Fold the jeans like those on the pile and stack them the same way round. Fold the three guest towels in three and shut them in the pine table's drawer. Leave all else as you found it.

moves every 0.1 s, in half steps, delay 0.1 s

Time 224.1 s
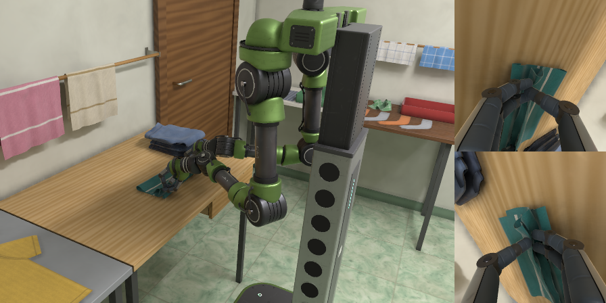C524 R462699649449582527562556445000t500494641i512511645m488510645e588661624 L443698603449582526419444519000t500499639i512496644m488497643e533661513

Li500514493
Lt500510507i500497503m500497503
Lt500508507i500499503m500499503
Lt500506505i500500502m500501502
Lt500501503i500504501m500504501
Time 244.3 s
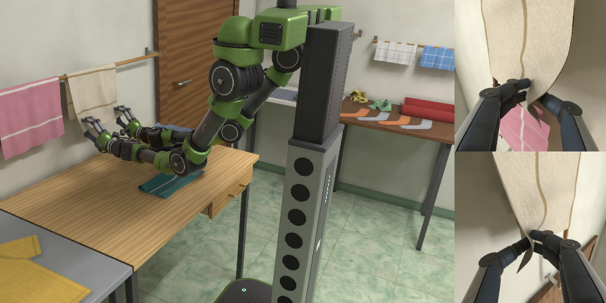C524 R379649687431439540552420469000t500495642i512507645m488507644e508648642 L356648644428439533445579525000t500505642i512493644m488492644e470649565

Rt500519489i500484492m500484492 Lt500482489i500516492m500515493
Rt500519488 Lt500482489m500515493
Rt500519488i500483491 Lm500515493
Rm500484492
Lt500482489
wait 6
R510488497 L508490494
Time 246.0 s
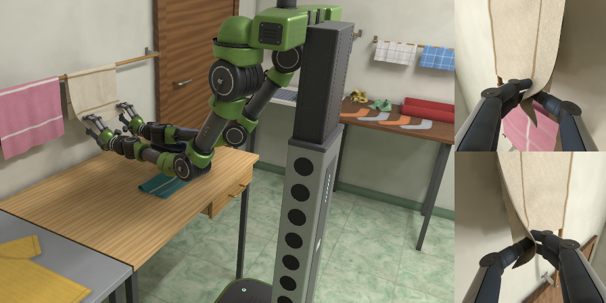C524 R383644686431441541551419470000t500496642i512506644m488506644e514651640 L360644641427441533446580525000t500504641i512495644m488493644e474651562

R545442479 L543442478
R543442478499498498500 L543442478498500496500
R543442478499498498500 L545442479
R542442476499500498500 L543444478
R536450479499500498500 L537450481499500498500
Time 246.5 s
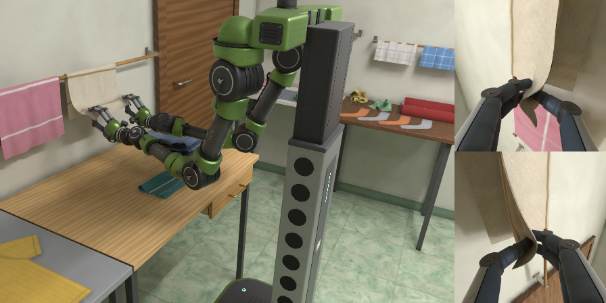C524 R391633682429443541550418471000t500496642i512506644m488506644e523656638 L368633637425443534448582524000t500504641i512495644m488493644e482656556

R530460484499500498500 L530460484
R518476491
hold
R504494498 L504494498
hold
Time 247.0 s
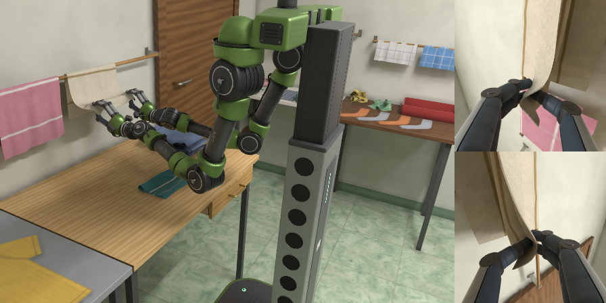C524 R395627680429444541549417472000t500496642i512506644m488506644e528657636 L372627635425444534449583523000t500504641i512495644m488493644e485658553

hold
hold
R512488496 L511488494
R520478492 L520478490
R536460486 L534460483
R548444480 L547444478
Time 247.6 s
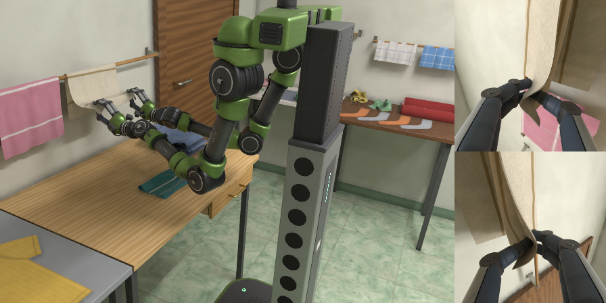C524 R397625679429444541549417472000t500496642i512506644m488506644e529658636 L374625634425444534449583523000t500504641i512495644m488493644e486658553

R560430473 L558430472
R566424471 L565424469
R569422469 L568420465
R569422469 L568420465
R571422468 L569422464
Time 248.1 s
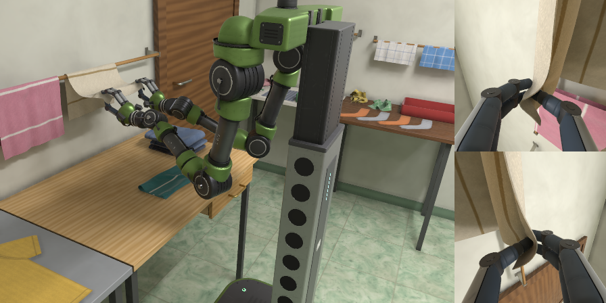C524 R409611674428444541549417472000t500496642i512506644m488506644e536660634 L385611629425444534449583523000t500504641i512495644m488493644e492660548

R573422467 L569422464
R573422467 L571424463
R574424464 L573424462
R574426464 L573424462
R573428462 L573426462
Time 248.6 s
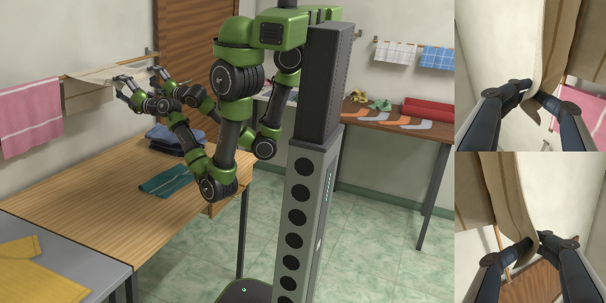C524 R423596667428444541549417472000t500496642i512506644m488506644e542661633 L399596622425444534449583523000t500504641i512495644m488493644e497661545

R571430463 L570428462
R568434465 L567434463
R555446472 L554448470
R541460479 L541462479
R525476487 L524476485
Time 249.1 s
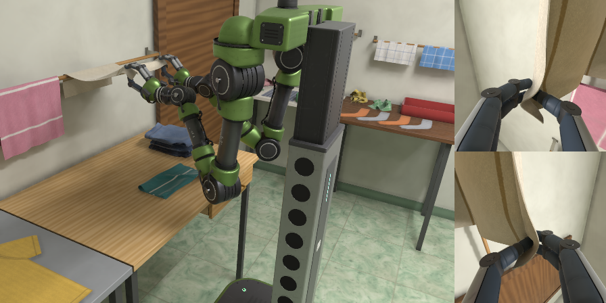C524 R435584661428444541549417472000t500496642i512506644m488506644e545661631 L412584615425444534449583523000t500504641i512495644m488493644e499661543

hold
hold
hold
hold
hold
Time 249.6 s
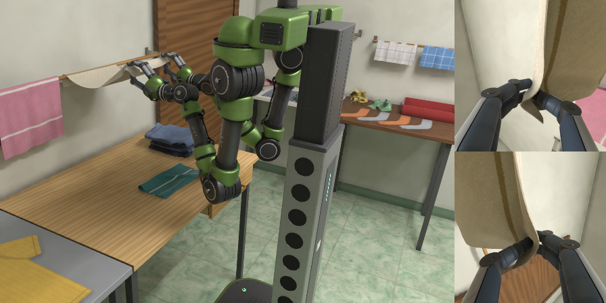C524 R437582660429444541549417472000t500496642i512506644m488506644e545661631 L413582614425444534449583523000t500504641i512495644m488493644e499661543

hold
hold
B497500500
B487499500
B472497499
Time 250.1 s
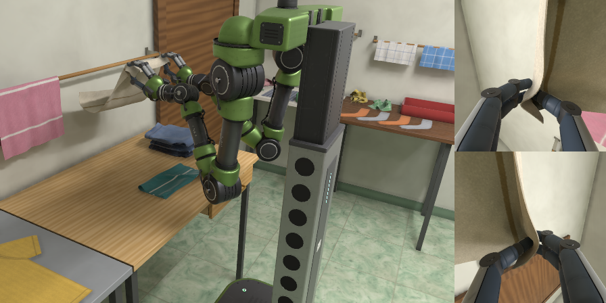C524 R437582660429444542549417472000t500496642i512506644m488506644e545661631 L414582614425444534449583523000t500504641i512495644m488493644e500661543

R513494495 B458495499
B450494499
Lm500515493 B450494499
B459495499
B473497500
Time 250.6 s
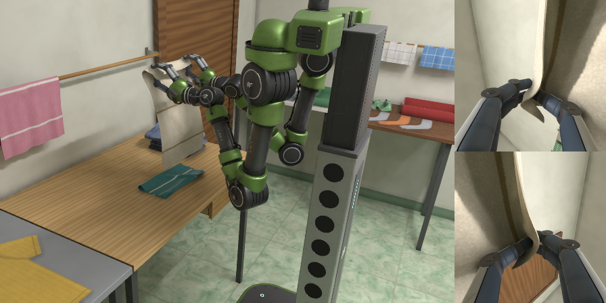C524 R463581650429443542549418471000t500496642i512506644m488506644e566662623 L439581605425443534448582524000t500504641i512495644m488493644e520662535

hold
hold
hold
L500500500
hold
